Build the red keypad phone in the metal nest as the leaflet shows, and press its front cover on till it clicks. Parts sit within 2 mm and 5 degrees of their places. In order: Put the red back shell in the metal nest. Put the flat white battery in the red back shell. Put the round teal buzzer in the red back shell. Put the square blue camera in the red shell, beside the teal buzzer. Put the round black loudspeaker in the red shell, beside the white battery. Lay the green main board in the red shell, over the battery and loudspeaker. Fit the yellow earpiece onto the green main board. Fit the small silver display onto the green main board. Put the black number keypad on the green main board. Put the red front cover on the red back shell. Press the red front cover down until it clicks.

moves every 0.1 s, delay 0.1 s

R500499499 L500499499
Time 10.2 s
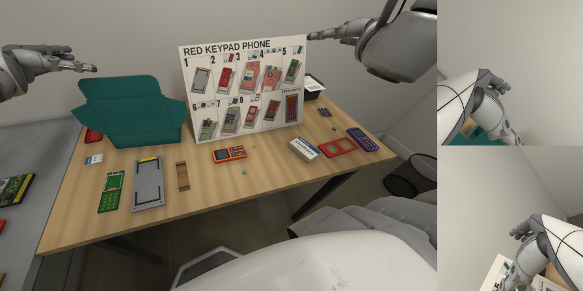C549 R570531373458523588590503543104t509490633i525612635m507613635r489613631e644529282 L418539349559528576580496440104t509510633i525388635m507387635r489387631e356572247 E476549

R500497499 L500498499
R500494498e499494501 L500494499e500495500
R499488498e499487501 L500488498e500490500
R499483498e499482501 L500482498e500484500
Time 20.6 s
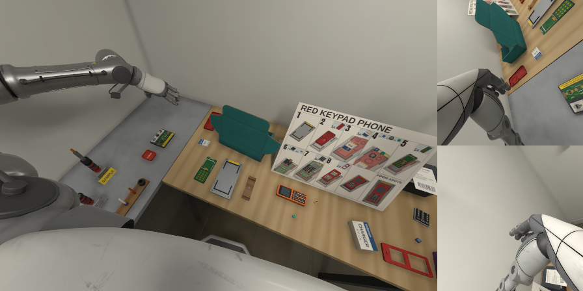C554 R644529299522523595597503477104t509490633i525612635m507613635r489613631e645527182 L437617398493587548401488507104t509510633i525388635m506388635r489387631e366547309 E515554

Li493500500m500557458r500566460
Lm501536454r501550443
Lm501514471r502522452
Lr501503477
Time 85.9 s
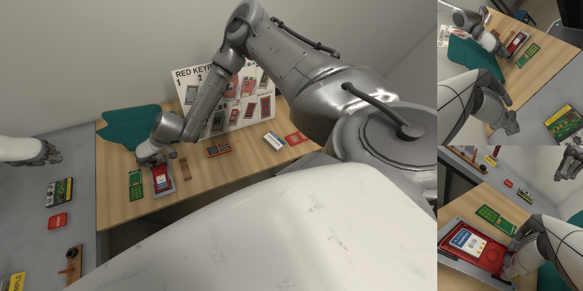C560 R436653316500600500404500473003t517537622i519564624m507547577r489544570e520552362 L365620302470594516409477467002t517463622i519436624m507453581r489457571e350540206 E471560

R507492499502500501500t499497500i499503500m500500502
R517493500505500503500t499494500i499506500
R529493502507499505500
R539492505508499506500e539503507
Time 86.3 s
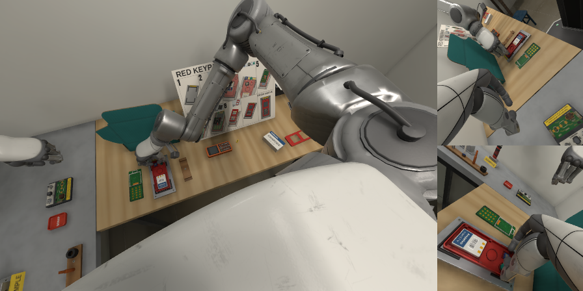C560 R439651316498600504404499473007t517534622i518567624m507547580r489544571e524551363 L365620302470594516409477467002t517463622i519436624m507453581r489457571e350540206 E471560

R546491508508498505500e546501506
R551491510508497505500e554500504
R555491513509496504500
R560490516509496503500
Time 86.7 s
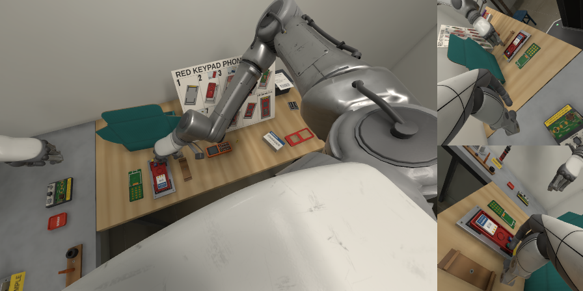C560 R455647320490598515405495470012t516531622i518570624m507547580r489544571e543552366 L365620302470594516409477467002t517463622i519436624m507453581r489457571e349540206 E471560

R562490518507496502500
R562490521506497501500e570479487
R562490524506497500500
R561490525505497499500
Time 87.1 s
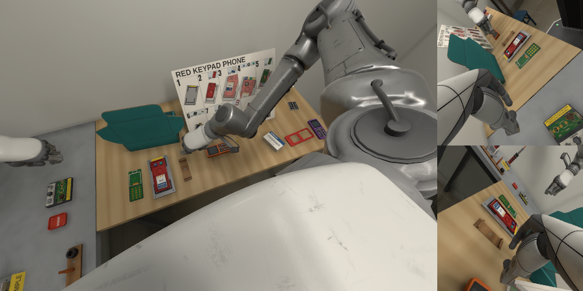C560 R479643328484595525407494465012t516531622i518570624m507547580r489544571e572547363 L365620302470594516409477467002t517463622i519436624m507453581r489457571e349540206 E471560

R560490526504497498500
R559490527504498497500
R559491529504498497500
R558491530503498497500
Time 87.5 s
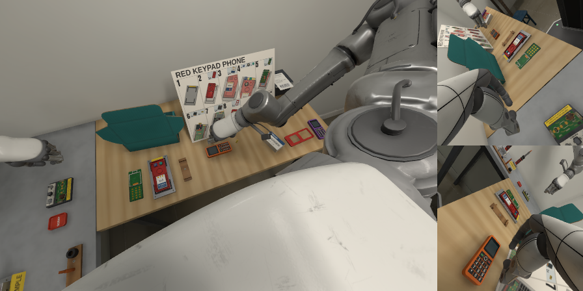C560 R504639339485594532408498461012t516531622i518570624m507547580r489544571e600537350 L365620302470594516409477467002t517463622i519436624m507453581r489457571e349541206 E471560

R558491531
R557490532501499498500
R557490534502499498500
R555490535502499498500
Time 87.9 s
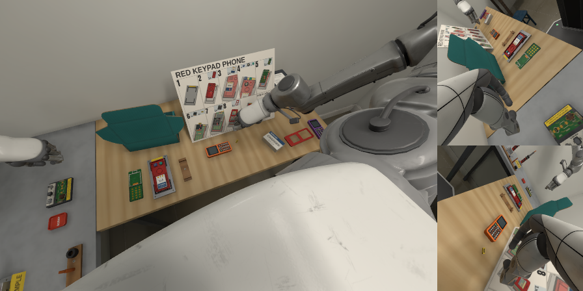C560 R527634352486593534409502458012t516531622i518570624m507547580r489544571e619531332 L365620302470594516409477467002t517463622i519436624m507453581r489457571e349541206 E471560

R554490536
R553490537500500499500
R551490538
R550489540499500499500
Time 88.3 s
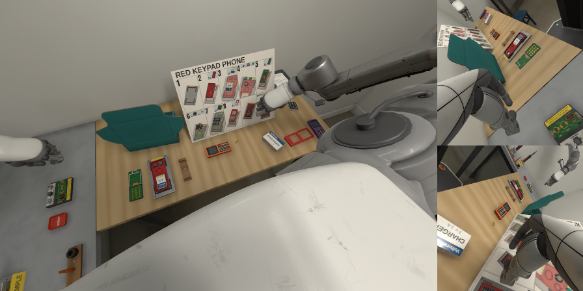C560 R550630368487593535410504457012t516531622i518570624m507547580r489544571e626525322 L364620303470594516409477467002t517463622i519436624m507453581r489457571e349541206 E471560

R547490542499500500500
R544490545499500500500
R541491548498501500500
R536493551498501501500
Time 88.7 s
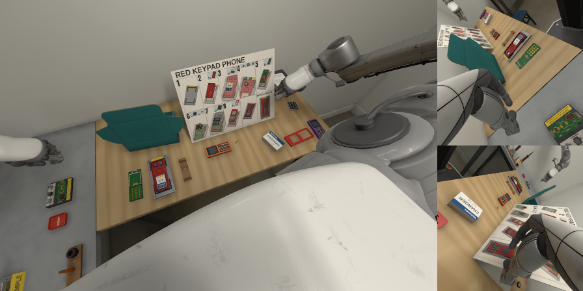C560 R570626386486593533410502457012t516531622i518570624m507547580r489544571e626525322 L364620303470594516409477467002t517463622i519436624m507453581r489457571e349541206 E471560

R528496554498501501500
R517499557497502500500e474532538
R503502558497502500500e465536543
R488505557498502499500e457540545
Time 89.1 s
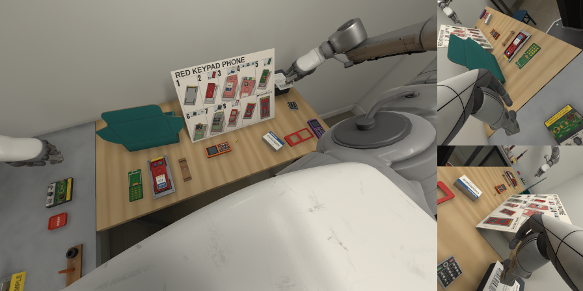C560 R582624408485594529409498458012t516531622i518570624m507547580r489544571e619535333 L364620302470594516409476467002t517463622i519436624m507453581r489457571e348541206 E471560

R475509551498502499500e450541542
R465510542
R457511531499501498500
R451512519499500498500
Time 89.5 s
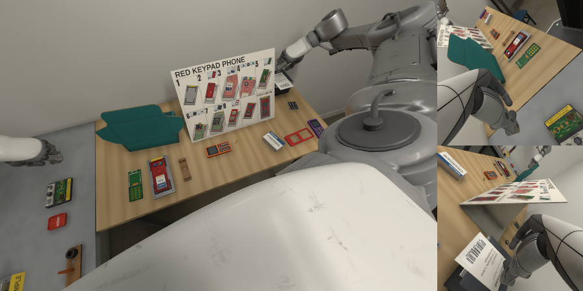C560 R574627429484595526409496459012t516531622i518570624m507547580r489544571e600551349 L364620302470594516409476467002t517463622i519436624m507453581r489457571e349540205 E471560

R447514510499500498500
R448516502498499499500
R452519495498499499500
R458524492498499499500
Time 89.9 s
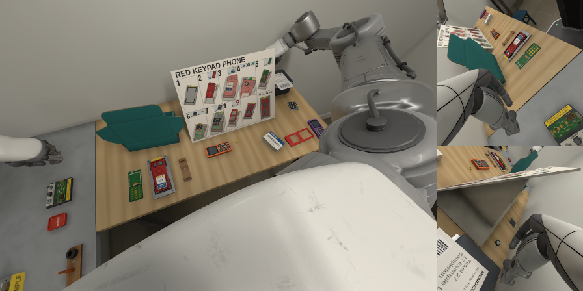C560 R554633435486596523409497459012t516531622i518570624m507547580r489544571e586558356 L365620302470594516409476467002t517463622i519436624m507453581r489457571e349540205 E471560

R465527491498500498500
R473530492
R481527493500500498500
R488522494
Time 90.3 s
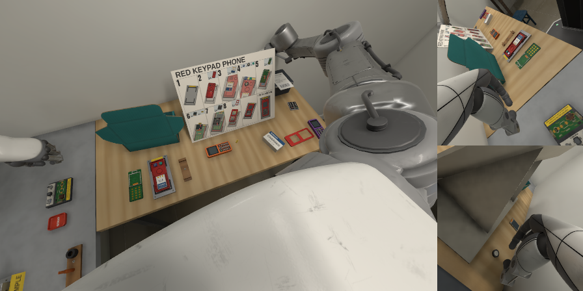C560 R539645432489597520409498459012t516531622i518570624m507547580r489544571e580563358 L365620302470594516409477467002t517463622i519436624m507453581r489457571e349540205 E471560

R494513496501500499500
hold
hold
hold
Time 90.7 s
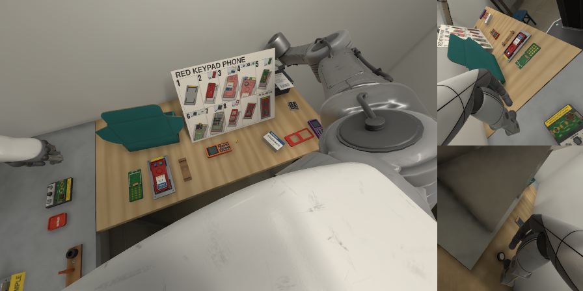C560 R535652431490597520409499458012t516531622i518570624m507547580r489544571e577567358 L365620302470594516409477467002t517463622i519436624m507453581r489457571e349540205 E471560

hold
hold
R500498497
hold
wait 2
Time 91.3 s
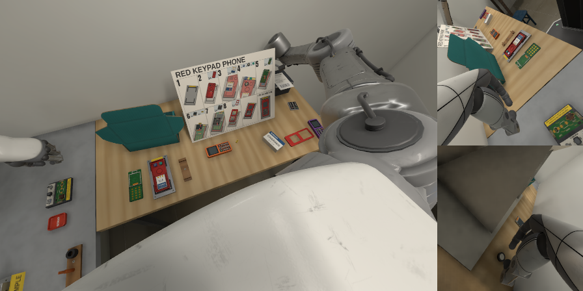C560 R536651431490597521409500459012t516531622i518570624m507547580r489544571e578566358 L365620302470594516409477467002t517463622i519436624m507453581r489457571e349540205 E471560

R498502498
R498505497
R498507497500500499500
R499507498
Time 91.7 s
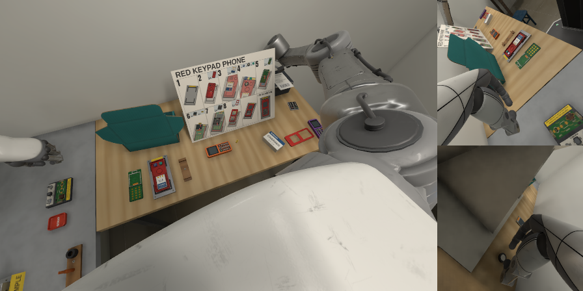C560 R535653430490597520409500458012t516531622i518570624m507547580r489544571e577568358 L365620302470594516409477467002t517463622i519436624m507453581r489457571e349540205 E471560

R499508498
R499508498
R499507498
R500505498
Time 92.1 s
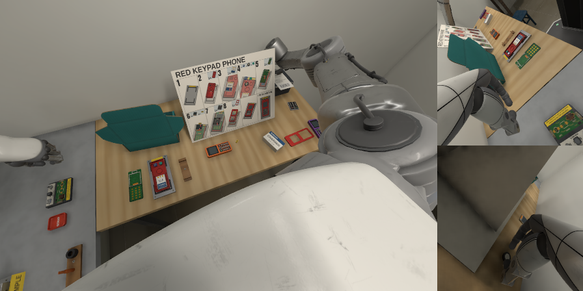C560 R534657430491597520409500459012t516531622i518570624m507547580r489544571e575571358 L365620302470594516409477467002t517463622i519436624m507453581r489457571e349540205 E471560

R500503498
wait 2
Rt500502500i500498500
Rt501505500i500495500
Rt501505500
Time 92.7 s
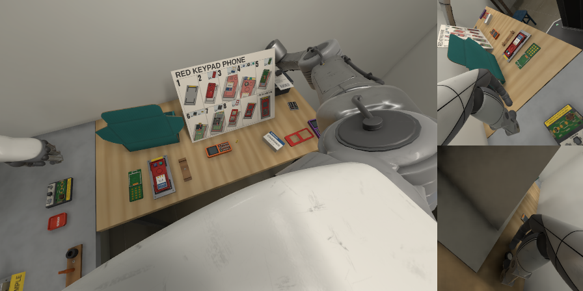C560 R534658430491597520409500458011t516531622i518570624m507547580r489544571e574573358 L365620302470594516409477467002t517463622i519436624m507453581r489457571e349540205 E471560

Rt501505500i501495500
Rt501505500i501495500
Rt500501500i500497500
Rt500503498i500497498m500500499r500500499
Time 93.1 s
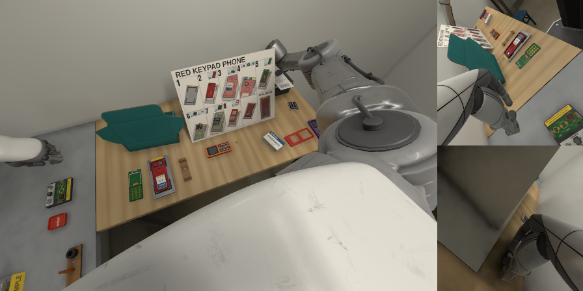C560 R534658430491597520409500458004t517536623i519565624m507547580r489544571e574572358 L365620302470594516409477467002t517463622i519436624m507453581r489457571e349540205 E471560

Rm500500497r500500497
Rt501506498i501496498m500500496
Rt501505499r500500497
Rm500500497r500501497
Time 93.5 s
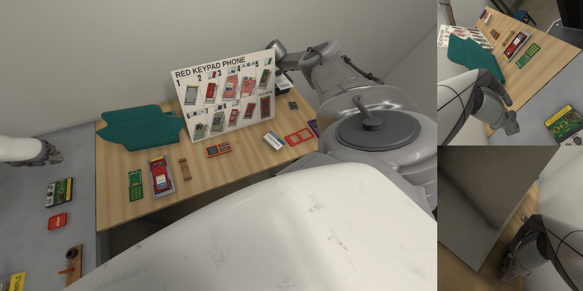C560 R534658430491597520409500458004t517535622i518565624m507547577r489544569e574573358 L365620302470594516409477467002t517463622i519436624m507453581r489457571e349540205 E471560

R500499498
hold
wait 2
R500500498
hold
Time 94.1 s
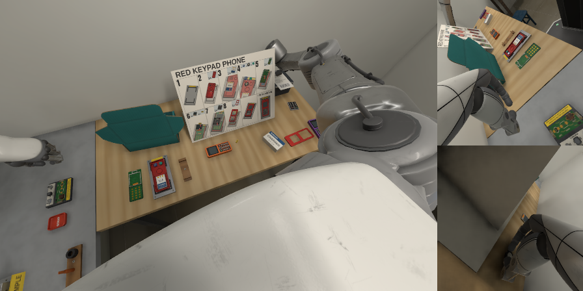C560 R534658430491597520409500459004t517536623i519565624m507547574r489545566e574573358 L365620302470594516409477467002t517463622i519436624m507453581r489457571e349540205 E471560

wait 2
R500499498
R500498498
R500497498
hold
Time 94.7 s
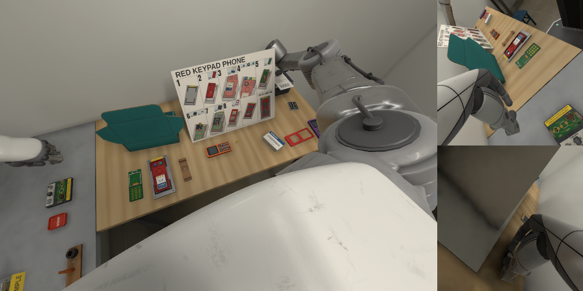C560 R534658430491597520409500458004t517536623i519565624m507547574r489545566e574572358 L365620302470594516409477467002t517463622i519436624m507453581r489457571e349540205 E471560

R500496498
R500494498
R501491498
R505486499499501501500
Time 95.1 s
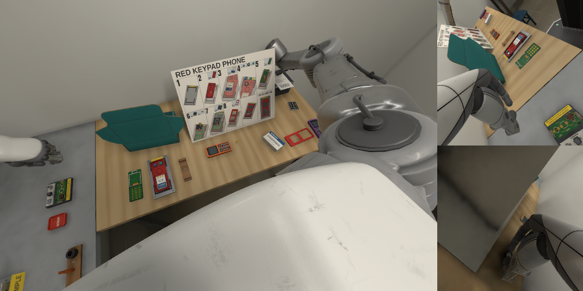C560 R534657430491597521409500459004t517536623i519565624m507547574r489545566e575571358 L365620302470594516409477467002t517463622i519436624m507453581r489457571e349540205 E471560

R510479500498501502500
R515469500497502503500
R520462501496502502500
R525461501495502501500
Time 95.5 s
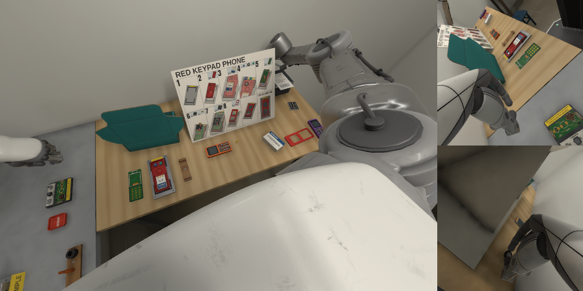C560 R538649430489598518408497460004t517536623i519565624m507547574r489545566e579566358 L365620302470594516409477467002t517463622i519436624m507453581r489457571e349540205 E471560

R529465500495503499500
R536471500496503497500
R543477498496503496500
R549483494496502497500
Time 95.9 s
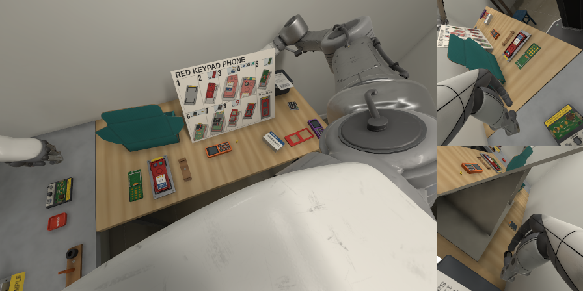C560 R550635431491599513407496464004t517536623i519565624m507547574r489545566e584559357 L365620302470594516409477467002t517463622i519436624m507453581r489457571e349540205 E471560

R551487489496502498500
R549490480497502499500e525489489
R544492470497502500500e536475484
R537493459498502501500e546467474
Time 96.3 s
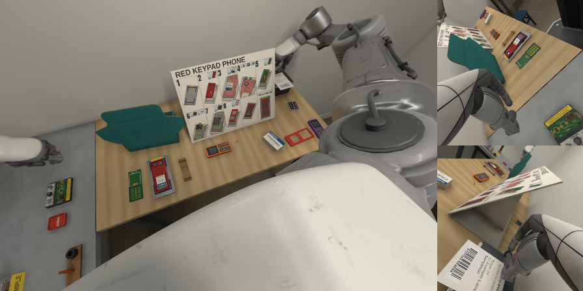C560 R571629428494599508406497467004t517536623i519565624m507547574r489545566e591556354 L365620302470594516409477467002t517463622i519436624m507453581r489457571e349540205 E471560

R528493451498501502500e547466469
R516495446499501502500
R504498444499501502500
R491501444500500503500
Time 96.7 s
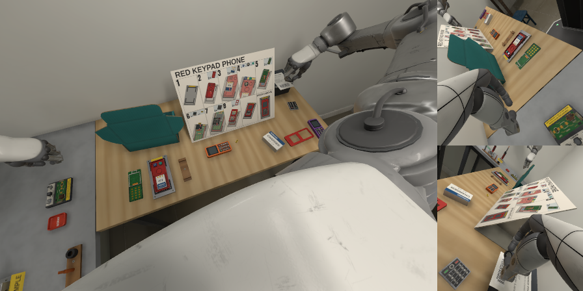C560 R583627409492600506405495469004t517536623i519565624m507547574r489545566e611541341 L365620302470594516409476467002t517463622i519436624m507453581r489457571e349540205 E471560

R481504445500500503500
R472506449
R467507452500500501500
R462507456501500501500
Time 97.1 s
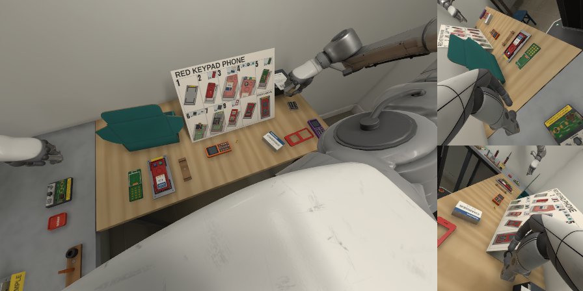C560 R577629387490599506405492470004t517536623i519565624m507547574r489545566e622530329 L364620302470594516409477467002t517463622i519436624m507453581r489457571e349540206 E471560

R459507459501501502500
R457507461
R455507462
R454506465500500501500
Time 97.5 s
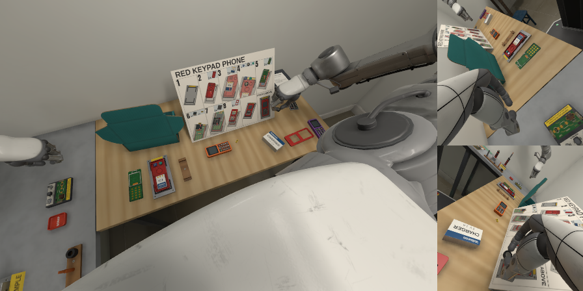C560 R561633370489599508405492471003t517536623i519565624m507547574r489545566e625527324 L364620302470594516409476467002t517463622i519436624m507453581r489457571e349540206 E471560

R453505466
R452505468501500501500e493508513
R451504469501501501500e488510518
R450503470
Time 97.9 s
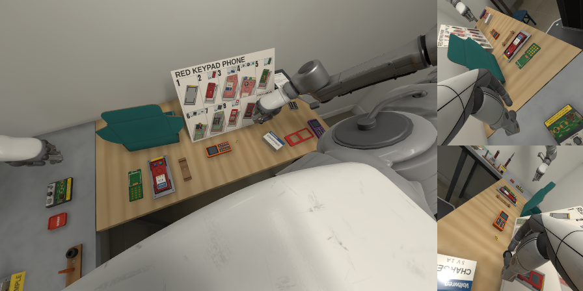C560 R541635356489599508405492471003t517536623i519565624m507547574r489545566e623530327 L364620302470594516409476467002t517463622i519436624m507453581r489457571e349540206 E471560

R450502471
R450502472500500501500
R450502473
R449501473499501501500
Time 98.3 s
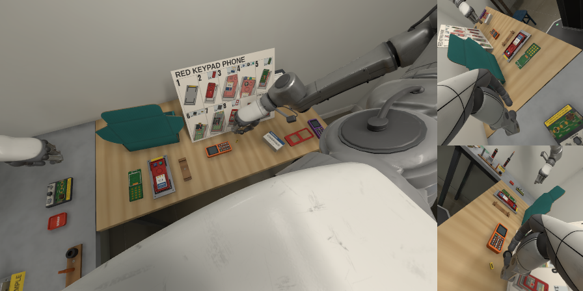C560 R520637344489599509404491472003t517536623i519565624m507547574r489545566e615534338 L365620302470594516409476467002t517463622i519436624m507453581r489457571e349540206 E471560

R448501473
R449501474
R449502475
R449502475
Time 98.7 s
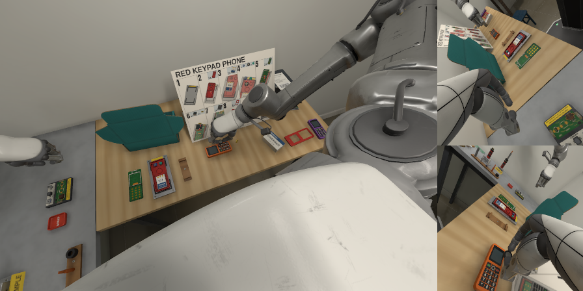C560 R499638333488599508404491473003t517536623i519565624m507547574r489545566e595537353 L365620302470594516409476467002t517463622i519436624m507453581r489457571e349540206 E471560

R448502475500500500500
R448503476499499499500
R448504477
R448505478499499499500
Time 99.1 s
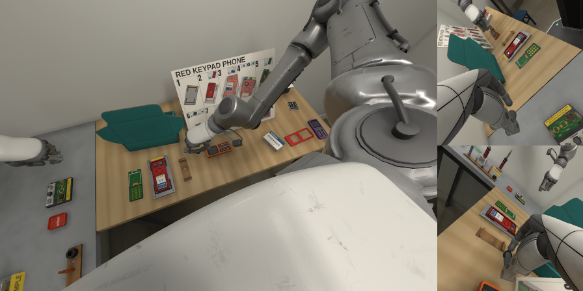C560 R477640323490599507404492473003t517536623i519565624m507547574r489545566e567541364 L365620302470594516409476467002t517463622i519436624m507453581r489457571e349540206 E471560

R448507478499498498500e427505504
R449510480499497497500
R452513482498496496500
R460516486497496496500
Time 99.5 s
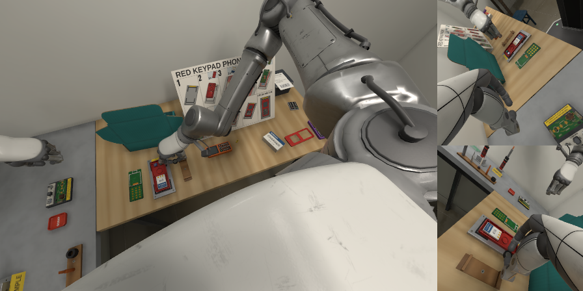C560 R456643314493600505405495470003t517536623i519565624m507547574r489545566e537543366 L365620302470594516409477467002t517463622i519436624m507453581r489457571e349540206 E471560

R469517491497497496500
R480515495498498498500
R488512498498499499500
R496507499
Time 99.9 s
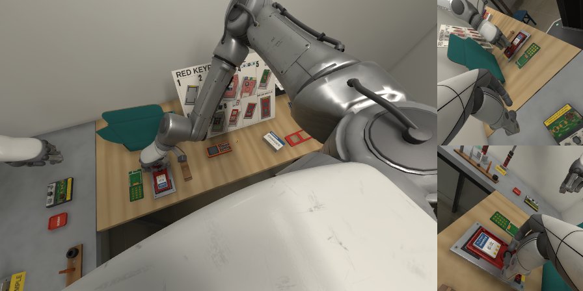C560 R442651310500600501406500466003t517536623i519565624m507547574r489545566e520546362 L365620302470594516409477467002t517463622i519436624m507453581r489457571e350540206 E471560

hold
hold
hold
hold
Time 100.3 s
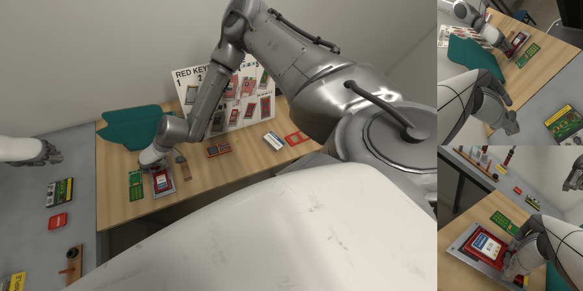C560 R441653309500600500406500465003t517536623i519565624m507547574r489545566e518548362 L365620302470594516409477467002t517463622i519436624m507453581r489457571e350540206 E471560

hold
R502499501
hold
hold
hold
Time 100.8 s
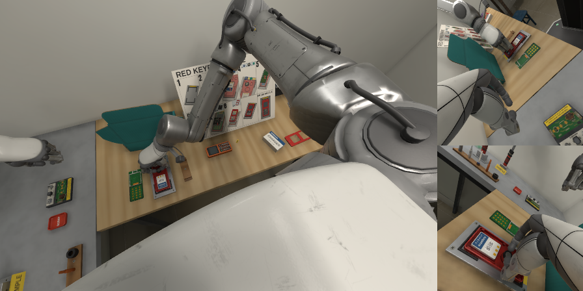C560 R441653310500600500406500465003t517536623i519565624m507547574r489545566e519548362 L365620302470594516409477467002t517463622i519436624m507453581r489457571e350540206 E471560

R501499501
hold
R501500502
R501501501
R501502500
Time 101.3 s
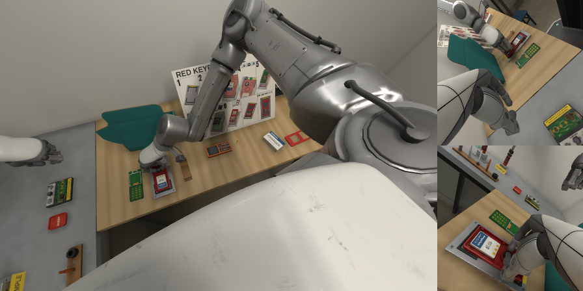C560 R441653310500600500406500465003t517536623i519565624m507547574r489545566e519548362 L365620302470594516409477467002t517463622i519436624m507453581r489457571e350540206 E471560

R501502500
R501503500
hold
R502501499
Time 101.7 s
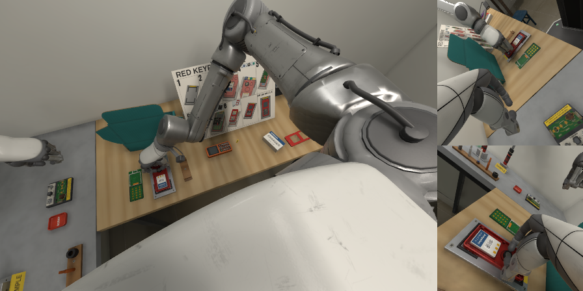C560 R441654310500600500406500465003t517536623i519565624m507547574r489545566e519549362 L365620302470594516409477467002t517463622i519436624m507453581r489457571e350540206 E471560

hold
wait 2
R501500500
R500500499
R501500499
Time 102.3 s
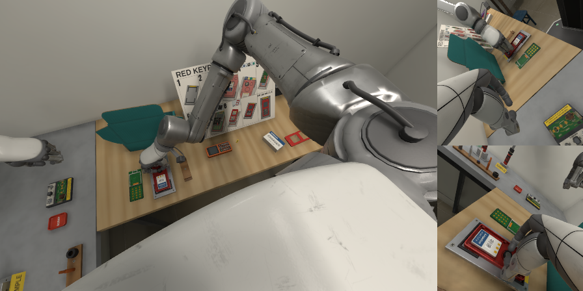C560 R441654310500600500406500465003t517536623i519565624m507547574r489545566e519550362 L365620302470594516409477467002t517463622i519436624m507453581r489457571e350540206 E471560

Rt501504499i500497499
Rt500501500i500499500
Rt500499500i500501500
hold
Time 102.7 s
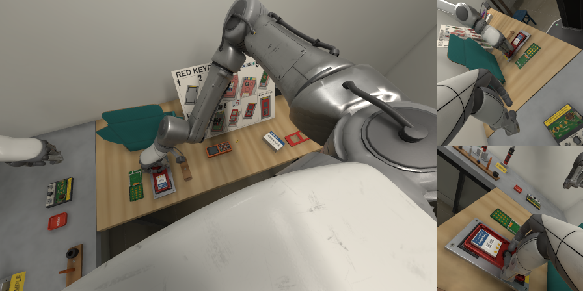C560 R441655310500600500406500465003t517537623i518565624m507547574r489545566e519550362 L365620302470594516409477467002t517463622i519436624m507453581r489457571e350540206 E471560

Rt500498500i500501500
Rt500497500i500502500m500500502r500499502
Rt500498500m500500504r500499504
Rm500500505r500499504
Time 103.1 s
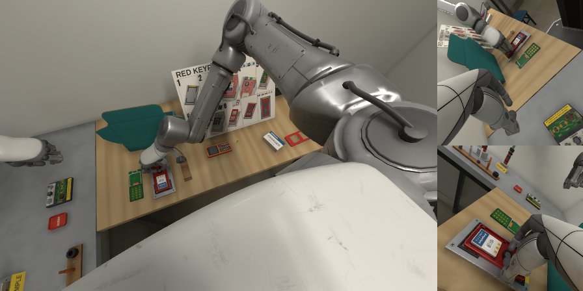C560 R441655310500600500406500465006t517535623i519566624m507547574r489544566e519550362 L365620302470594516409477467002t517463622i519436624m507453581r489457571e350540206 E471560

Rr500500503
R501498500m499500502
R501496500r500500501
R501493499
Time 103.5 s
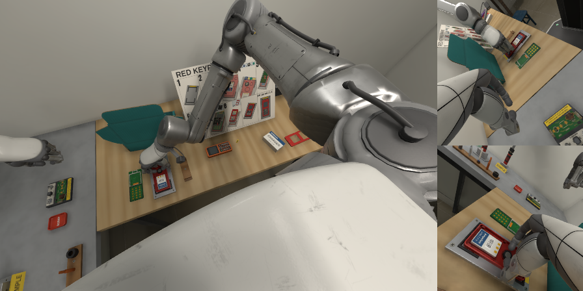C560 R441654310500600500406500465007t517534623i519568624m507547579r489544570e519550362 L365620302470594516409477467002t517463622i519436624m507453581r489457571e350540206 E471560

R501491499m500500501
R500488501
R498487504
R493488508
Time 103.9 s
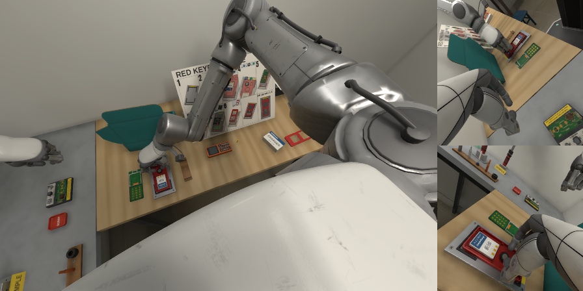C560 R441651310500600500406500465007t517534623i519568624m507547580r490543571e519547362 L365620302470594516409477467002t517463622i519436624m507453581r489457571e350540206 E471560

R490490511
R490493511
R492495509
R496497505
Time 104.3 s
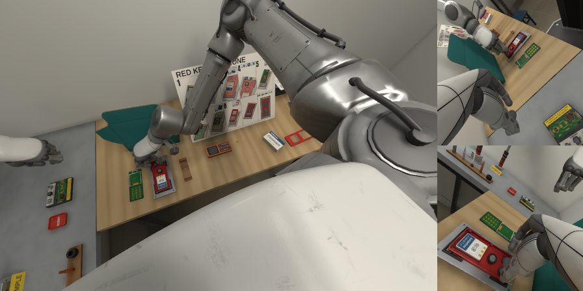C560 R437647314500600500406500466007t517534623i519568624m507547580r490543571e517542362 L365620302470594516409477467002t517463622i519436624m507453581r489457571e350540206 E471560

hold
hold
hold
R501504500499499503500
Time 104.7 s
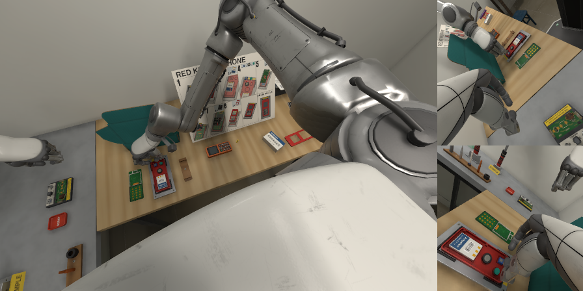C560 R435647316500600500406500465007t517534623i519568624m507547580r490543571e517541361 L365620302470594516409477467002t517463622i519436624m507453581r489457571e350540206 E471560

R500508500498499506500
R501510501498499507500
R501510501498499506500
R501510501499500504500
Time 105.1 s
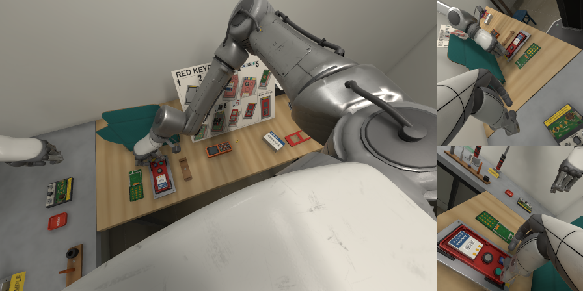C560 R435650316493600497407492464007t517534623i519568624m507547580r490543571e522550363 L365620302470594516409477467002t517463622i519436624m507453581r489457571e350540206 E471560

R501509499
R501506499
R501503499
R501501499
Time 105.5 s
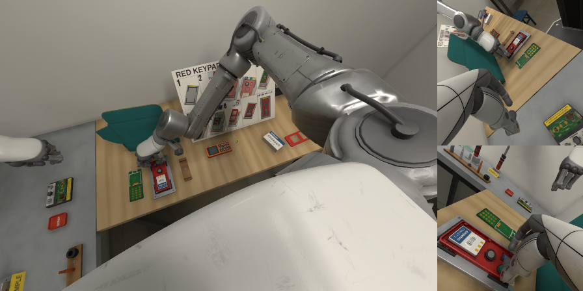C560 R435653316491599497407490464007t517534623i519568624m507547580r490543571e526557363 L365620302470594516409477467002t517463622i519436624m507453581r489457571e350540206 E471560

hold
R500499499
R499499499
R499499499
